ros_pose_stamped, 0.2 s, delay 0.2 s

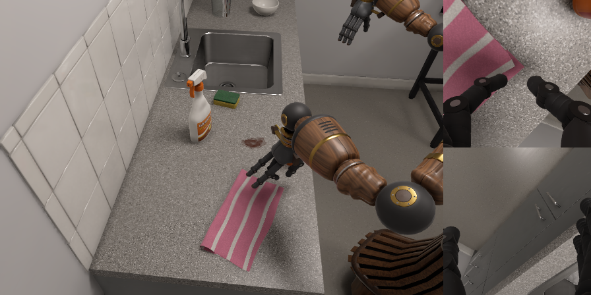R 699 -237 166, 0 0 -100, 0 100 0, 126, tips 0 -75 145, 23 74 147, 0 74 147, -23 74 147. L 404 496 66, 1 2 -100, -37 -93 -2, 21, tips 0 20 145, 23 -103 129, 0 -18 147, -23 -102 129. Camera 8 1060 878, 54 -44 -72, -63 -78 0
right_pose: {position: {x: 0.6993, y: -0.2369, z: 0.1664}, orientation: {x: 0.000, y: -1.000, z: 0.000, w: 0.000}}
right_gripper: {position: 0.1261}
right_thumb: {thumb_x: 0.0000, thumb_y: -0.0753, thumb_z: 0.1451}
right_index: {index_x: 0.0230, index_y: 0.0736, index_z: 0.1467}
right_middle: {middle_x: 0.0000, middle_y: 0.0736, middle_z: 0.1467}
right_ring: {ring_x: -0.0230, ring_y: 0.0736, ring_z: 0.1467}
left_pose: {position: {x: 0.4043, y: 0.4955, z: 0.0661}, orientation: {x: -0.982, y: 0.186, z: -0.002, w: 0.009}}
left_gripper: {position: 0.0212}
left_thumb: {thumb_x: 0.0000, thumb_y: 0.0205, thumb_z: 0.1448}
left_index: {index_x: 0.0230, index_y: -0.1025, index_z: 0.1292}
left_middle: {middle_x: 0.0000, middle_y: -0.0184, middle_z: 0.1470}
left_ring: {ring_x: -0.0230, ring_y: -0.1024, ring_z: 0.1294}

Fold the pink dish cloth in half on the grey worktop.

right_pose: {position: {x: 0.6994, y: -0.2368, z: 0.1663}, orientation: {x: 0.000, y: -1.000, z: 0.000, w: 0.000}}
left_pose: {position: {x: 0.4053, y: 0.4964, z: 0.0633}, orientation: {x: -0.982, y: 0.186, z: -0.009, w: 0.011}}
left_gripper: {position: 0.0214}
left_thumb: {thumb_x: 0.0000, thumb_y: 0.0203, thumb_z: 0.1448}
left_index: {index_x: 0.0230, index_y: -0.1024, index_z: 0.1292}
left_middle: {middle_x: 0.0000, middle_y: -0.0186, middle_z: 0.1461}
left_ring: {ring_x: -0.0230, ring_y: -0.1028, ring_z: 0.1293}
